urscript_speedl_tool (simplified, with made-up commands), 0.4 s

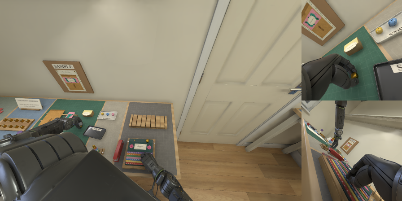R -51 700 214, -43 76 48, -51 -65 57, 0, tips 7 36 101, 17 35 103, 3 43 107, -11 40 102, -23 40 92. L -506 726 447, 0 100 0, 29 0 -96, 13, tips 12 -24 105, 20 -50 106, 6 -51 105, -8 -34 55, -18 -33 50. Base. Head 33 46. Camera 739, 0 72 69, 100 0 0

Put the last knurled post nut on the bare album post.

right: speedl(in_tool([0.000, 0.000, 0.000, 0.00, 0.00, 0.00]), a=5)
right: rq_move(255)
right: set_thumb([0.000, 0.005, 0.000])
right: set_index([0.000, -0.002, -0.004])
right: set_middle([0.000, 0.000, 0.000])
right: set_ring([0.000, 0.000, 0.000])
right: set_little([0.000, 0.000, 0.000])
left: speedl(in_tool([0.001, -0.001, -0.014, 0.00, 0.00, 0.00]), a=5)
left: rq_move(255)
left: set_thumb([0.005, -0.020, -0.008])
left: set_index([-0.002, 0.009, -0.002])
left: set_middle([-0.002, 0.008, -0.003])
left: set_ring([0.001, 0.000, -0.006])
left: set_little([0.000, 0.000, -0.006])
set_base([0.000, 0.000, 0.000])
set_head([0.00, 0.00])
